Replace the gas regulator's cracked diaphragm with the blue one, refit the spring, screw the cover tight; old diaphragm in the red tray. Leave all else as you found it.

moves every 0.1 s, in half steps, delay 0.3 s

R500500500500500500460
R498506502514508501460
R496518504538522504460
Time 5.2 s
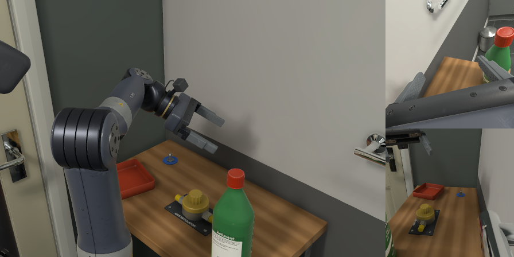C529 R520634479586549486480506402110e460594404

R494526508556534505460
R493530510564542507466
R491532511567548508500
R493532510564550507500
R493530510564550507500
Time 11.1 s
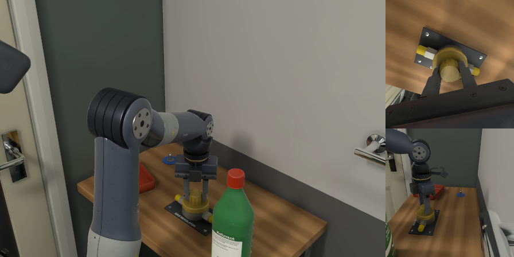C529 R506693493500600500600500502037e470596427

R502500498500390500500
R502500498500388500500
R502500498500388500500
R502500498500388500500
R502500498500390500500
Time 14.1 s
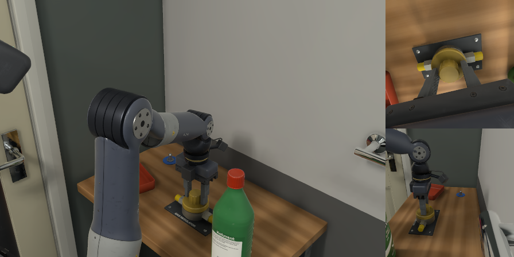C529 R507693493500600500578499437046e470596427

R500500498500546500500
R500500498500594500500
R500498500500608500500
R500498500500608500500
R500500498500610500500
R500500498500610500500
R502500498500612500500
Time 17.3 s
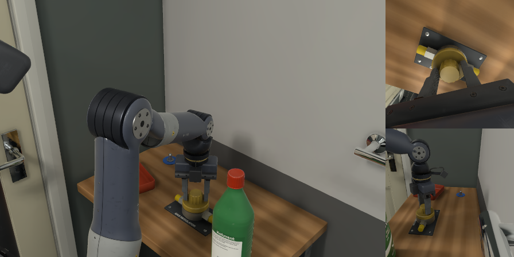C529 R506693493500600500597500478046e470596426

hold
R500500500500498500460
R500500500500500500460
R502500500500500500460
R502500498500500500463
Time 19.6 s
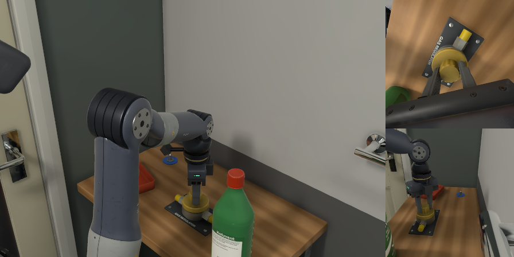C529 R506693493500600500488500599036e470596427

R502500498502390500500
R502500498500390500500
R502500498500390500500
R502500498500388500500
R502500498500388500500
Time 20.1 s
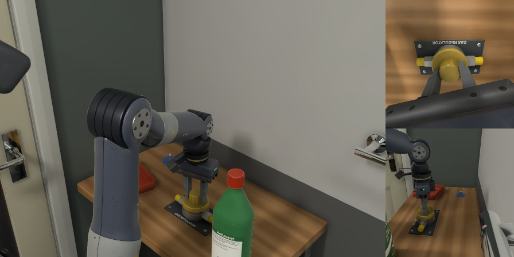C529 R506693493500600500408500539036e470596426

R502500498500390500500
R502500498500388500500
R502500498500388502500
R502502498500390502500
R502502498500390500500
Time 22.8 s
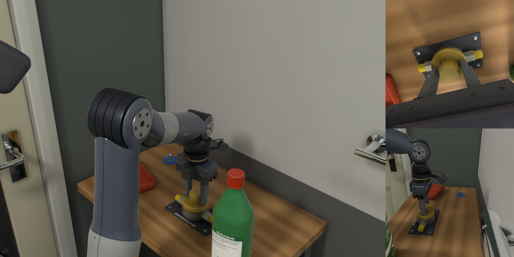C529 R506693493500600500567500426046e470596426

R500500498500610500500
R502500498500610500500
R502498500498610500500
R500498500498610500500
R500500498500608500500
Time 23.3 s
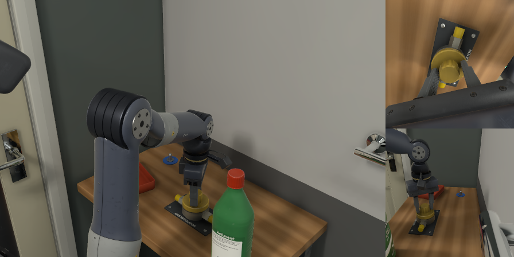C529 R506693493500600500471500404046e470596426

R500500498500608500500
R500500498500608500500
R500500500500610500500
R500498498500610500500
R500498498500610500500
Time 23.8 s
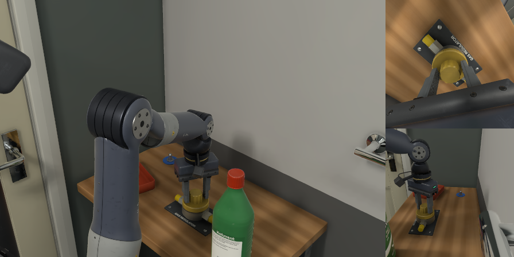C529 R506693493500600500401500487046e470596426

R500500498500608500500
R500500500500610500500
R500500500500612500500
R502498498500610500500
R502498498500610500500
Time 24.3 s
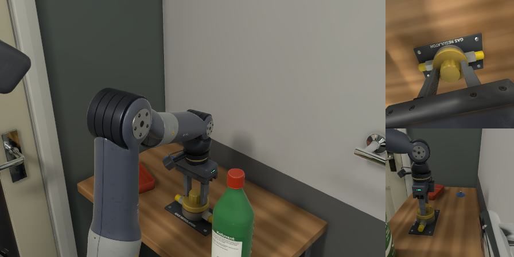C529 R506693493500600500431500572046e470596426

R500500500500610500500
R500500500500610500500
R500500498500610500500
R500498498500612500500
R500498498500610500500
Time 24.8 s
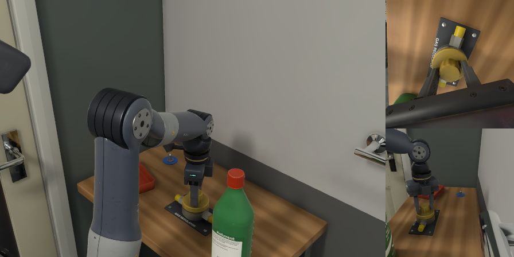C529 R506693493500600500528500596046e470596427

R500500498500610500500
R500500498500608500500
R500500500500604500500
R502498500500570500500
R502498500500532500500
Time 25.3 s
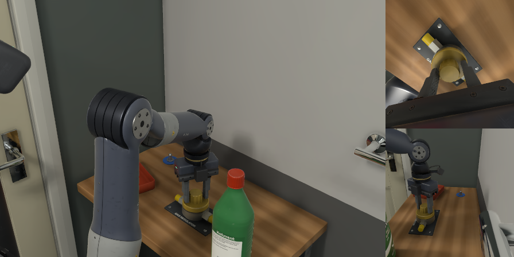C529 R506693493500600500597500524046e470596426

R500500498500510500500
hold
R500500498500500500500
R500498498500500500460
R500498500500500500460
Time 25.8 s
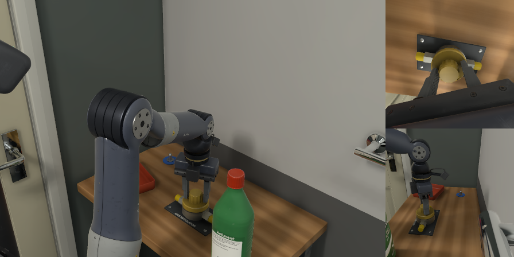C529 R506693493500600500595500469046e470596426

R500498500500500500460
R502500498500500500463
hold
hold
hold
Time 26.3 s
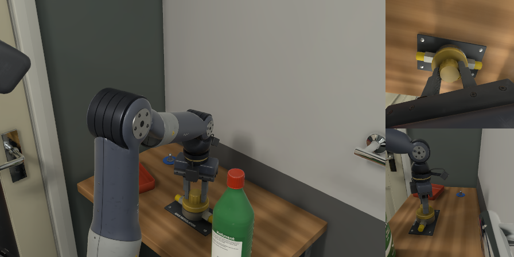C529 R506693493500600500595500469037e470596426

hold
R502496498
R502492500500492500500
R502490500500454500500
R502490500502412500500
R502490500502392500500
R502490500502390500500
R502490498502390500500
R502490498502392500500
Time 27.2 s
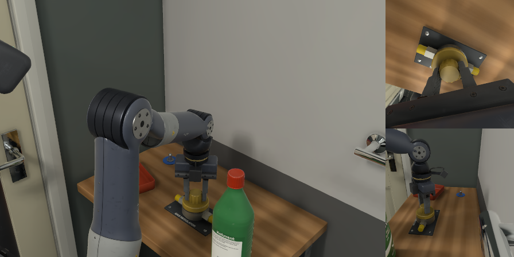C529 R506693493500600500600500503037e470596426

R500490498502392500500
R500490498500392500500
R500490498500390502500
R500492498500390502500
R500492498500390500500
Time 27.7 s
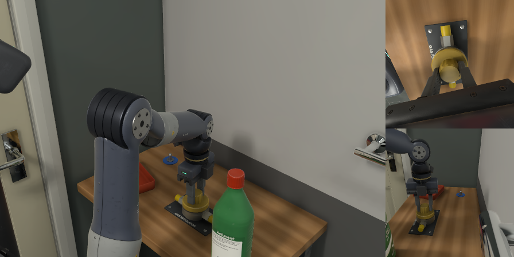C529 R506692493500600500538500592037e470596426

R500492498502390500500
R500492496502390500500
R500492496502390500500
R500492496500390500500
R502492496500390500500
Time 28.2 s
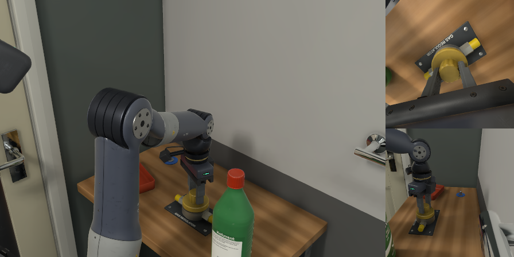C529 R506692493500600500439500579037e470596426

R502492496500390500500
R502492496500392500500
R502492496500388500500
R502492496502390500500
R502492496502390500500
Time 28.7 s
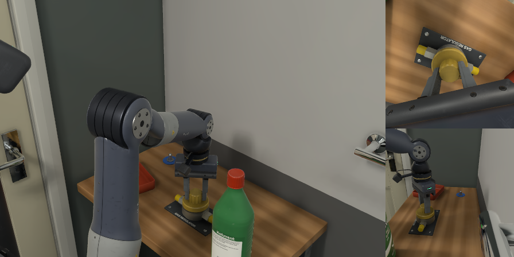C529 R506692493500600500400500498036e470596426

R502492496500390500500
R502492496500390500500
R504492496500392500500
R504494496500390500500
R504494498502390500500
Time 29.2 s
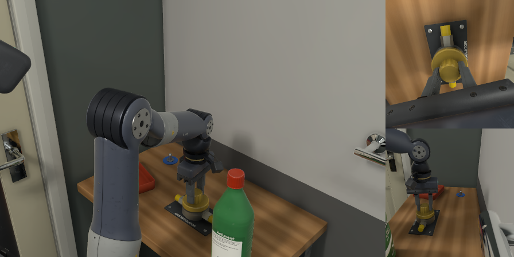C529 R506692493500600500461500408036e470596426

R504494498502388500500
R504494498502396500500
R504494498502430500500
R502494498502466500500
hold
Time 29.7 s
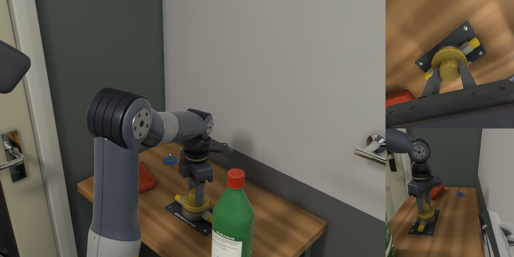C529 R506692493500600500552500414036e470596426

hold
R502496498
R502498498500500500510
R502500498500500500509
R502500498
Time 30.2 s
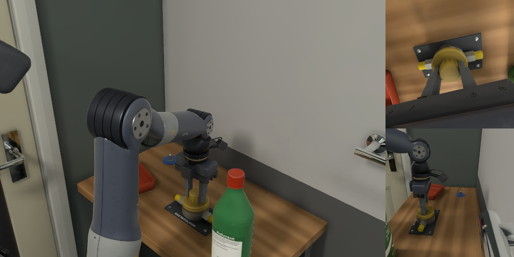C529 R506692493500600500577500437036e470596426

hold
R500500498500508500500
R500500498500546500500
R500500498500588500500
R500500498500608500500
